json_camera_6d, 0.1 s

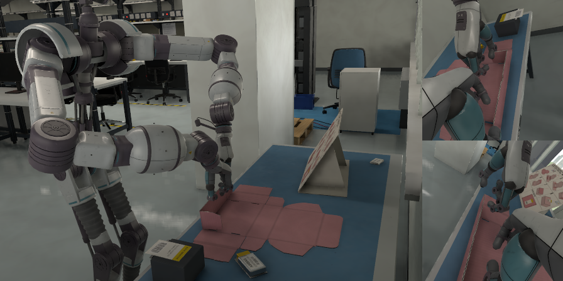R 30 206 1398, 4 97 24, 58 -22 78, 13, tips 24 35 133, 26 81 135, 9 55 92. L 39 140 1551, -4 89 45, -22 -45 86, 30, tips 24 -23 134, 24 -93 136, 9 -54 93. Base. Camera 714, -6 -95 -30
{"right": {"position": [0.030, 0.206, 1.398], "rotation": [-0.810, -0.106, 0.576, 0.584, -0.221, 0.781], "gripper": 0.013, "thumb": [0.024, 0.035, 0.133], "index": [0.026, 0.081, 0.135], "middle": [0.009, 0.055, 0.092]}, "left": {"position": [0.039, 0.140, 1.551], "rotation": [-0.974, 0.065, -0.215, -0.221, -0.451, 0.865], "gripper": 0.030, "thumb": [0.024, -0.023, 0.134], "index": [0.024, -0.093, 0.136], "middle": [0.009, -0.054, 0.093]}, "base": [0.000, 0.000, 0.000]}

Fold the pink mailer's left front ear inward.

{"right": {"position": [0.033, 0.231, 1.409], "rotation": [-0.904, -0.069, 0.422, 0.426, -0.232, 0.874], "gripper": 0.013, "thumb": [0.024, 0.035, 0.133], "index": [0.027, 0.081, 0.135], "middle": [0.009, 0.055, 0.092]}, "left": {"position": [0.027, 0.131, 1.568], "rotation": [-0.886, 0.131, -0.445, -0.453, -0.458, 0.765], "gripper": 0.031, "thumb": [0.024, -0.023, 0.135], "index": [0.024, -0.093, 0.136], "middle": [0.009, -0.054, 0.094]}, "base": [0.000, 0.000, 0.000]}
